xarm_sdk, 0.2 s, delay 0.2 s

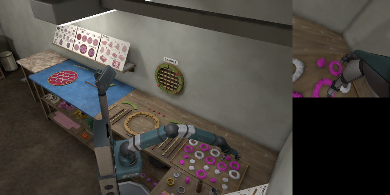R 795 -124 87, 0 0 -100, 98 -19 0, 91, tips 15 -7 124, 24 99 125, 6 100 126. Base. Camera -1 -984 1393, 16 79 -59, 98 -20 -1
arm.set_servo_cartesian([795.5, -123.9, 87.2, -180.0, 0.0, 79.3])
arm.set_gripper_position(806)
arm.move_thumb(15.2, -6.7, 123.8)
arm.move_index(23.8, 98.5, 125.5)
arm.move_middle(6.3, 100.3, 125.5)
base.move(0.0, 0.0, 0.0)

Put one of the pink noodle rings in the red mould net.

arm.set_servo_cartesian([839.0, -137.2, 68.9, -179.9, 0.0, 79.3])
arm.set_gripper_position(755)
arm.move_thumb(15.1, -4.1, 124.1)
arm.move_index(23.9, 96.1, 125.5)
arm.move_middle(6.3, 96.1, 125.5)
base.move(-0.1, 0.0, 0.0)
